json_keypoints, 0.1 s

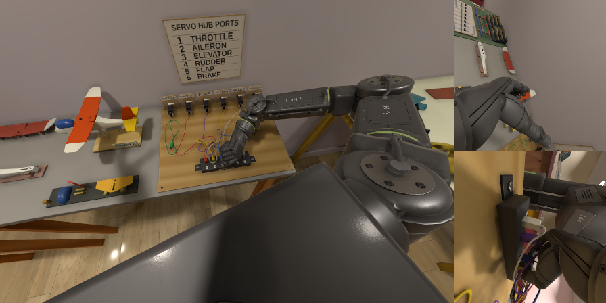R 331 -105 38, 18 83 -53, -95 28 11, 3, tips 13 27 90, 15 49 92, 5 38 53, -9 37 47, -18 35 43. L 460 211 361, 68 -69 -25, -56 -71 43, 81, tips 13 10 103, 18 -89 104, 3 -89 105, -11 -90 102, -24 -88 86. Base. Head -26 60. Camera 112 -28 490, 45 -21 -87, -43 -90 0
{"right": {"points": [309.4, -204.4, 101.5, 342.2, -107.9, 37.1, 320.4, -101.5, 39.7], "thumb": [12.9, 27.5, 90.3], "index": [15.3, 48.5, 92.5], "middle": [5.4, 37.6, 52.6], "ring": [-8.7, 36.5, 47.5], "little": [-18.4, 35.0, 42.7]}, "left": {"points": [379.0, 294.1, 391.3, 432.2, 175.7, 382.9, 488.5, 246.7, 339.3], "thumb": [12.6, 10.3, 103.3], "index": [17.8, -89.0, 104.3], "middle": [3.3, -89.5, 105.3], "ring": [-10.6, -90.1, 102.1], "little": [-23.7, -87.9, 85.7]}, "base": [0.0, 0.0, 0.000], "head": [-0.446, 1.053]}

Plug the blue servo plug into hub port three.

{"right": {"points": [310.9, -204.3, 97.7, 341.2, -108.5, 31.2, 322.3, -102.6, 34.2], "thumb": [17.9, 49.5, 76.3], "index": [20.3, 27.5, 75.5], "middle": [5.4, 37.6, 52.5], "ring": [-8.7, 36.5, 46.5], "little": [-18.0, 35.0, 42.7]}, "left": {"points": [379.5, 293.7, 391.2, 432.7, 175.2, 382.8, 489.0, 246.3, 339.2]}, "base": [0.1, -0.1, 0.000], "head": [-0.445, 1.051]}
